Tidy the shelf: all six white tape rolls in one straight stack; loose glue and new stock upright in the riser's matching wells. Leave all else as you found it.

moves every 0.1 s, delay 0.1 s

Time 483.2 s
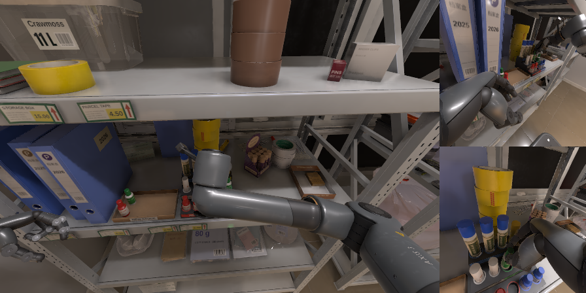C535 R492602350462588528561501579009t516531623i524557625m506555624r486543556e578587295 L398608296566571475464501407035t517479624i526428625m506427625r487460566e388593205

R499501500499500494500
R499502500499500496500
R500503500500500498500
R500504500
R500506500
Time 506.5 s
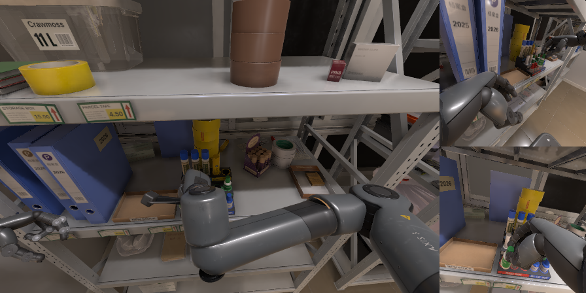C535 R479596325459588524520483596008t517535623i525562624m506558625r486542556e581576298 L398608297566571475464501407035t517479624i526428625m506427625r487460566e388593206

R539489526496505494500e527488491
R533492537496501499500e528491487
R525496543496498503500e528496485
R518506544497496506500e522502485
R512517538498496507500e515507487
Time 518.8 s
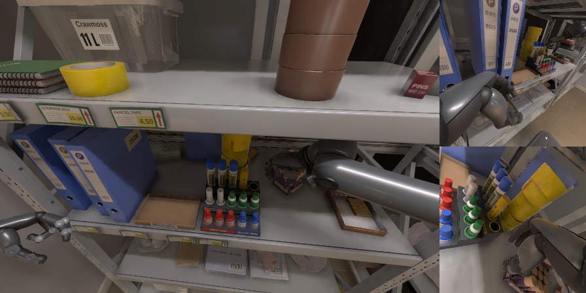C535 R551604348505599509439497579042t517518623i526576625m506576624r487540567e625559258 L401609295565570471459500409035t517479624i526428625m506427625r487460566e388593206

R490481543507502502500 L543514484492514494500
R490488547503501502500 L548515483493514492500
R490497550498501501500 L549515484494513492500
R494511549494499499500 L550514485496513493500
R497522547491496497500 L550513485498513493500e503506502
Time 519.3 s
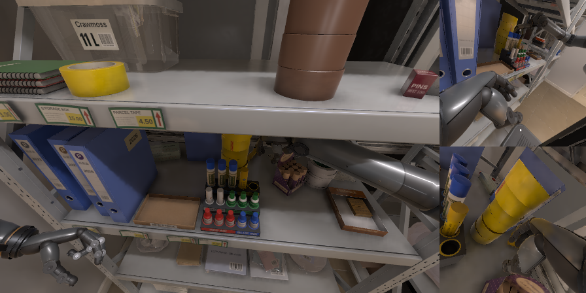C535 R546598372503599512441492580042t517518623i526576625m506577624r487540567e615565275 L425616286562558446437496423035t517479624i526428625m506427625r487460566e390596206

R500528545492493496500 L551512486500514493500e503508506
R502528544496491496500 L552511488502515493500
R504525544502490497500 L551509492506516494500
R505522545507488497500 L550507494508516495500
R506518543510488498500 L548504498510515496500
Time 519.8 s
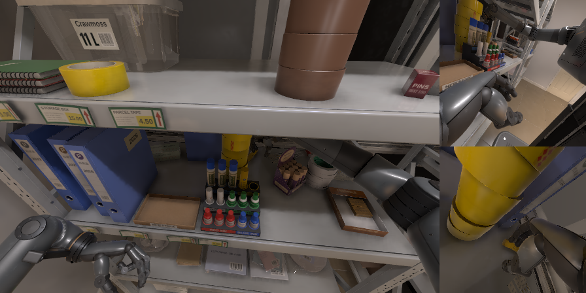C535 R547612396507600506429501570042t517518623i526576625m506576624r487540567e595568293 L452622279550553432417508444035t517479624i526428625m506427625r487460566e392601211

R505514539511489498500 L547501503511514497500
R505511531510490498500 L545496510513513499500
R503508523509491499500 L542490517514512502500
R502504513506494500500 L536483525514509507500
R501502505 L531478533515505510500
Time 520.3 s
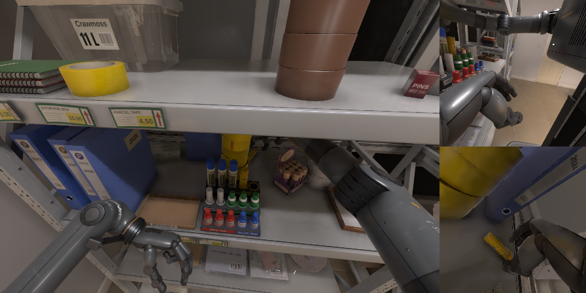C535 R549618413507597523417493555042t517518623i526576625m506576624r487540567e575568303 L476620284533568434406517471035t517479624i526428625m506427625r487460566e394609231

L525475538514503512500
R501500500 L518474538513502513500
L511479530511503511500
L506486519508505508500
L502493509504504504500
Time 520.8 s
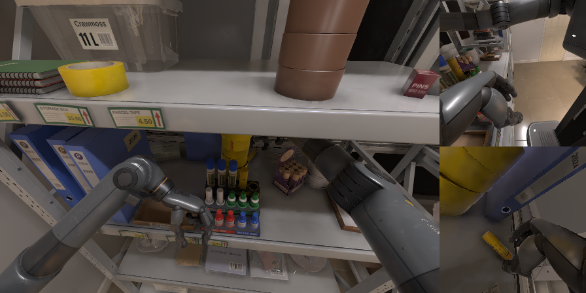C535 R549619414507597524417492554042t517518623i526576625m506576624r487540567e572567303 L485609301511586450402502481035t517479624i526428625m506427625r487460566e397605263

L500497503
hold
hold
R491504497501501499500
R482509493
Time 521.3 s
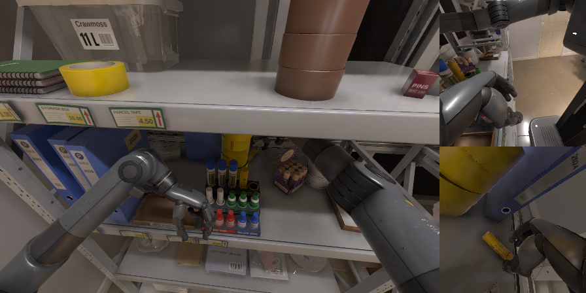C535 R549618414507597524417492555042t517518623i526576625m506576624r487540567e572567303 L486608303508587451401500484035t517479624i526428625m506427625r487460566e399603268

R480515491500501500500
R484518492500502500500e507509496
R490519495
R496517498
R499513500
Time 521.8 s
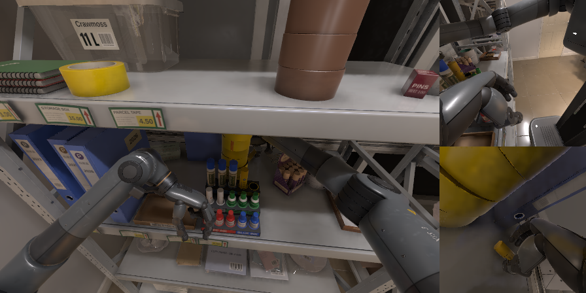C535 R541627411509597525418493557042t517518623i526576625m506576624r487540567e577573301 L486608303509587451401501483035t517479624i526428625m506427625r487460566e399604268

R500509500
R500505500
hold
hold
Rt500502500i500496499m500498500
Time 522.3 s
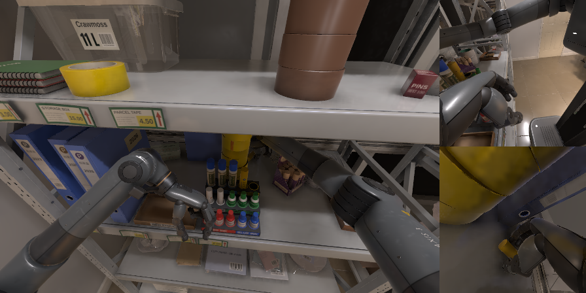C535 R541630411509597525418493557042t516518623i526576625m506576624r487540567e575574301 L486608303509587451401501483035t517479624i526428625m506427625r487460566e399604268

Rt500504500i499493499m500496500
hold
Rt501504500i500496500m500496500
Rt501504500i500496500m500496500
Rm500496500
Rt501504500i500496500m500496500
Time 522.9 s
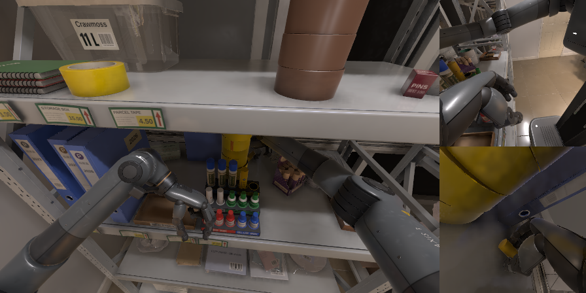C535 R541630411509597525418493557032t516521623i525568624m506571624r487540567e575574301 L486608303509587451401500483035t517479624i526428625m506427625r487460566e399604268

Rt501504500i500496500m500496500
Rt501504500i500496500m500496500
Rt501504500i500496500m500496500
Rt501505500i500498500m500496500
Rt501500500i500501500m500496500
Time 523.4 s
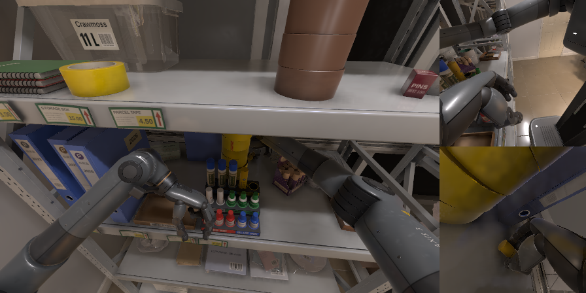C535 R541630411509597525418493557023t516524623i525563625m506565624r487540567e575574301 L486608303509587451401500483035t517479624i526428625m506427625r487460566e399604268

Rm500498500
Rt501507499i500496499r500500499
Rt502514497i499493498m500496498r500500497
Rt502518496i499491498m500494497
R500501500r500500497
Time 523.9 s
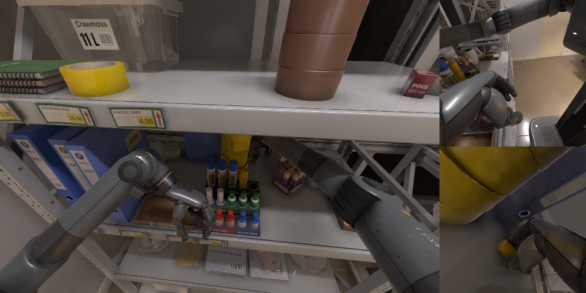C535 R541630411509597525418493557021t516525623i525562624m506563625r487540566e575574301 L486608303509587451401500483035t517479624i526428625m506427625r487460566e399604268

R500496500m500493497r500500497
R500491500r500500497
R500485500t502511498i500494498m500495498r500500497
R500484500r500500497
R500489500
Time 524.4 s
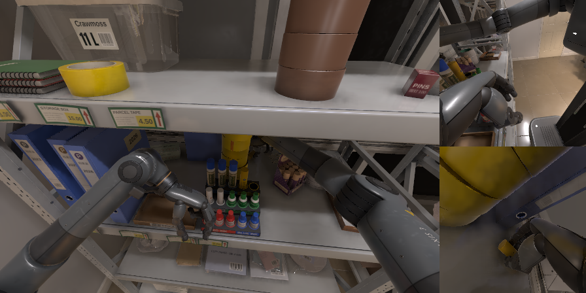C535 R540627410508597525418493557020t516526623i525562625m506563624r487540561e576573301 L486608303509587451401500483035t517479624i526428625m506427625r487460566e399603268

Rm500496498r500501497
hold
R500500500
R500498499500500501500t501511497r500501499
R501488497498501504500
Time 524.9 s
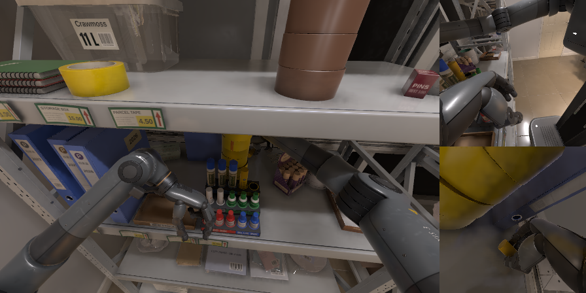C535 R540624411508597525418493557020t517526624i525562625m506563624r487541557e577572301 L486608303509587451401500483035t517479624i526428625m506427625r487460566e399604268

R501477495496503508500
R501472492494505512500
R501474488492506514500
R503476486491507515500t501512497i499493498r500501500
R503478485491507516500t501511498
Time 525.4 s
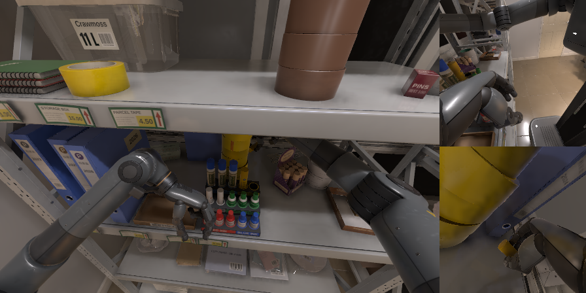C535 R540614407494598516424485563020t516526623i525562625m506563624r487542557e583570299 L486608303509587451401501483035t517479624i526428625m506427625r487460566e399604268

R503480484491506516500t501513497m500495498e521498489
R503480483491506516500t501511498m500495499
R505481482491506515500t501513497m500495498
R506481481490506515500t501511497
R507482479489506515500t502513497
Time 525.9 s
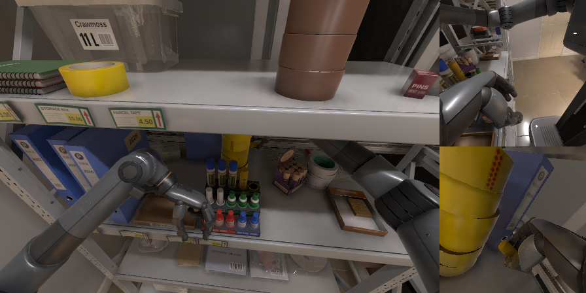C535 R541602398467594503438476575020t516526623i525562625m506563624r486543557e594571294 L486608303509587451401501483035t517479624i526428625m506427625r487460566e399604268

R508482477488505514500t502514497i499492498m500494498
R509483474488505514500t502516496
R508483472487504514500i499491497
R507485470486503513500t502514496i499492497
R504486469486502513500t502515496i499491497m500493497
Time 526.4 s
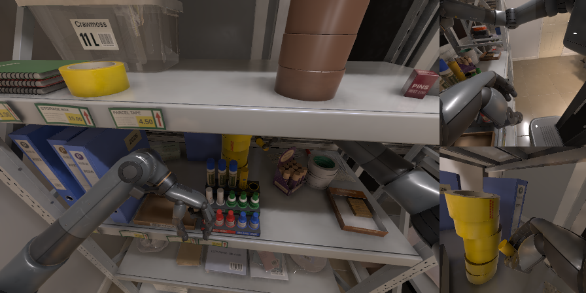C535 R544592384442581489453478585020t516526623i525562625m506563624r486543557e605572284 L486608303509587451401501483035t517479624i526428625m506427625r487460566e399604268

R500488468486501513500
R496490468486501513500e516501480
R492492467486501513500e515501480
R489493467487500514500e513504480
R487496467487500514500
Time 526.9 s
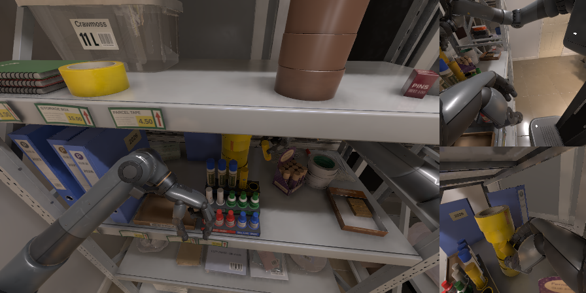C535 R543585366425560473459491591019t516526623i525562625m506563624r486543557e615573273 L486608303509587451401500483035t517479624i526428625m506427625r487460566e399604268

R485501468487500514500
R484510470487500514500t502513497i499493498m500494498
R484518474488501513500t502515497i499492498
R489523483492501509500t502513497
R495524492496500505500t502511498i499493498m500495498
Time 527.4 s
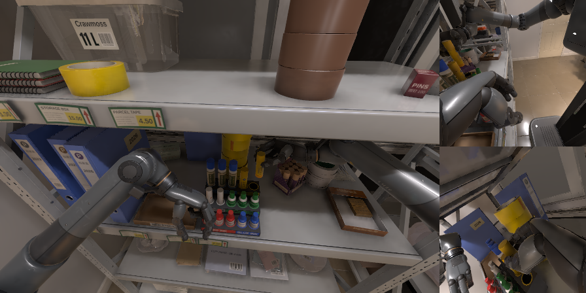C535 R534587349413531463461502592020t516526623i525562625m506563624r486543557e619579262 L486608303509587451401500483035t517479624i526428625m506427625r487460566e399603268

R498516497
R500507500
hold
hold
hold
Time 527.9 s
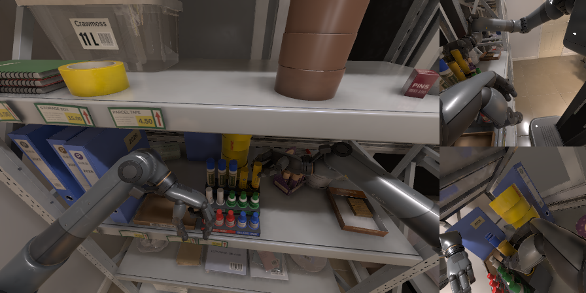C535 R533594347411526462461503592020t516526624i525562625m506563624r486543557e618584260 L486608303509587451401500483035t517479624i526428625m506427625r487460566e399603268

R499501501501500502500
R499503501502500503500
R499504501
R500503500
R500504500
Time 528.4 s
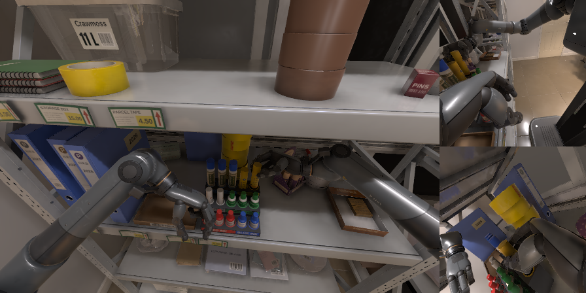C535 R533595348411524462461501592020t516526624i525562625m506563624r486543557e617586260 L486608303509587451401500483035t517479624i526428625m506427625r487460566e399603268

R500506500
R499506500
R500504500
R500502500
hold
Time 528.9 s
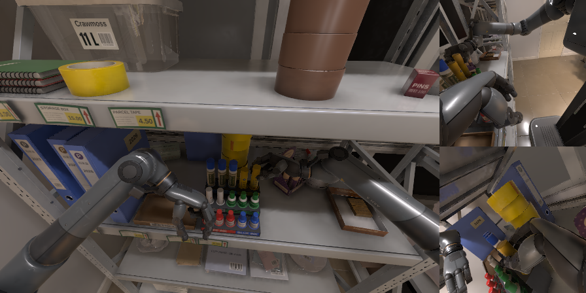C535 R533597348411524462461501592020t516526624i525562625m506563624r486543557e617587260 L486608303509587451401500483035t517479624i526428625m506427625r487460566e399603268

R500500499
hold
hold
R500503500
R500506500
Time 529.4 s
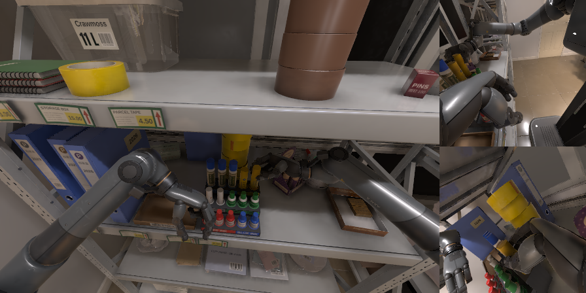C535 R533598348411524462461501592020t516526624i525562625m506563624r486543557e617587260 L486608303509587451401500483035t517479624i526428625m506427625r487460566e399603268

R500507500
R500506500
hold
hold
hold
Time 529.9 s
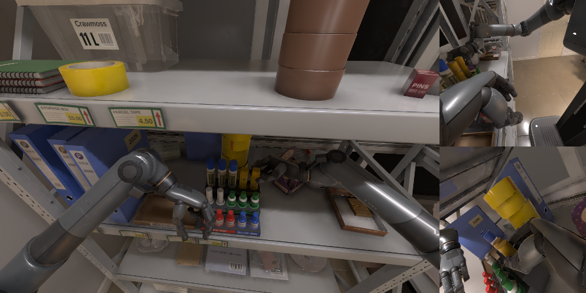C535 R533600348411524462461501592020t516526624i525562625m506563624r486543557e616588260 L486608303509587451401500483035t517479624i526428625m506427625r487460566e399603268

Rt501506499i500497499m500498499 L498502494497496497500t500505500i500495500m500496500
Rt501500500i500499500m500499500 L496504488494493494500t500510500i501490500m500490500
Rt500499500i500501500m500501500 L491508477492492491500t500512500i501488500m500489500
Rt500499500i500502500m500502500 L487511470491493488500e493514444
Rt500498500i500502500m500503500 L484514470490492488500e496512439
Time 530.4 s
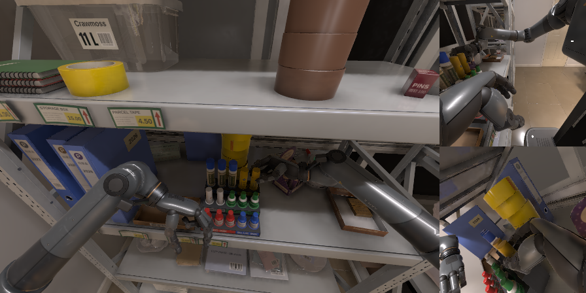C535 R533600348411524462461501592023t517524624i525563625m506564625r486543557e616588260 L483610296522580445404509473055t517489624i527417625m506417625r487460566e396606257

R501499500t500497500i500503500m500503500 L482515474489491490500
R505494502t500496500i500503500m500504500 L481515481488490493500
R510486504t500499500i500504500r500499504e504491501 L480514488487490495500
R517478502501499500500t500496500i501509500m500507500r500499505e507486499 L480512494487489496500
R523473496502498499500t500491500i501513500m500512500r500499505 L479508497488487497500
